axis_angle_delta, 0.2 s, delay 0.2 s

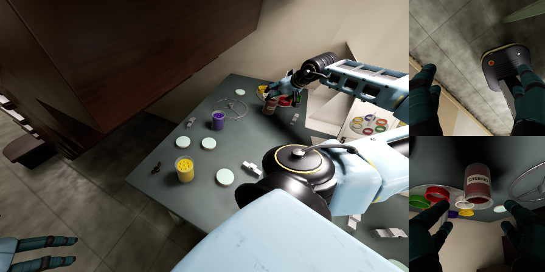R 257 -707 111, 46 -44 -77, 69 72 0, 77, tips 19 -47 131, 19 47 131, -19 47 131, -19 -47 131. L 363 179 50, 0 0 -100, -34 -94 0, 112, tips 19 66 131, 19 -66 131, -19 -66 131, -19 66 131. Base. Head -47 46. Camera 106 -60 440, 47 -51 -72, -73 -68 0

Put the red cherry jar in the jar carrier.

right position: 2.4 -1.9 -2.4; rotation: -0.79 -0.11 -0.60 0.1; gripper: 5.9; thumb: 0.0 1.1 0.0; index: 0.0 -1.1 0.0; middle: 0.0 -1.1 0.0; ring: 0.0 1.1 0.0
left position: 0.0 0.0 0.0; rotation: 0.53 0.85 0.00 0.1
base: 0.0 0.0 0.0
head: 0.1 0.0
